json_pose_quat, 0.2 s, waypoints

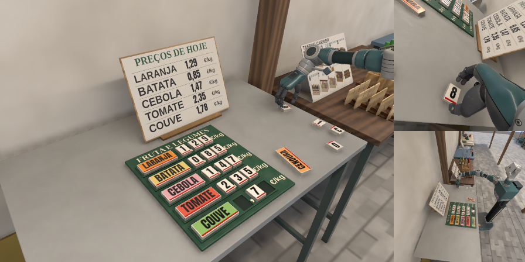R 583 -425 921, 1 0 -100, 41 91 1, 54, tips 14 12 125, 24 81 126, 6 81 126, -10 40 66, -21 39 60. Base. Camera 145 678 1536, 54 -62 -58, -74 -67 3
{"arm": {"position": [0.583, -0.425, 0.921], "rotation": [0.003, 0.211, 0.977, 0.002], "gripper": 0.054, "thumb": [0.014, 0.012, 0.125], "index": [0.024, 0.081, 0.126], "middle": [0.006, 0.081, 0.126], "ring": [-0.010, 0.040, 0.066], "little": [-0.021, 0.039, 0.060]}, "base": [0.000, 0.000, 0.000]}

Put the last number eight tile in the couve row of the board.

{"arm": {"position": [0.583, -0.426, 0.917], "rotation": [0.002, 0.207, 0.978, 0.003], "thumb": [0.014, 0.013, 0.125], "middle": [0.006, 0.082, 0.126], "little": [-0.021, 0.039, 0.059]}}
